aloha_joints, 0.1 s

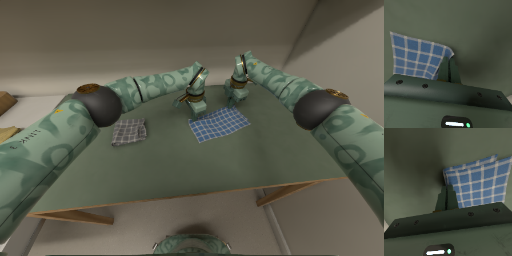R joints 94 14 -80 38 -132 101 57, 696 -189 827, 5 4 -100, -90 -42 -7, 2. L joints 97 -1 -92 54 -128 101 -40, 609 -9 826, 5 2 -100, 90 43 5, 2. Torso joints 222. Base. Head 0 50. Camera 195 0 1251, 64 0 -77, 0 -100 0
[1.693, -0.020, -1.613, 0.941, -2.233, 1.762, -0.694, 0.02, 1.640, 0.236, -1.398, 0.657, -2.300, 1.757, 0.999, 0.02, 0.222, 0.000, 0.000, 0.000, 0.000, 0.874]

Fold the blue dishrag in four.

[1.693, -0.025, -1.619, 0.911, -2.243, 1.741, -0.704, 0.00, 1.637, 0.201, -1.378, 0.590, -2.294, 1.707, 0.987, 0.00, 0.222, 0.000, 0.000, 0.000, 0.001, 0.874]
